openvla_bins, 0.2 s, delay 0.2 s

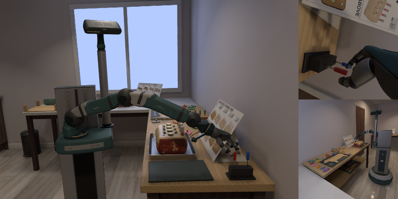R 393 244 982, 42 72 -55, 86 -12 50, 17, tips 15 24 125, 15 70 126, 6 44 74. Base. Camera 559, -3 -98 -19

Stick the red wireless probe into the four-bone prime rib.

128 129 128 128 128 128 46 128 128 128 128 128 128 128 128 128 128 128 128
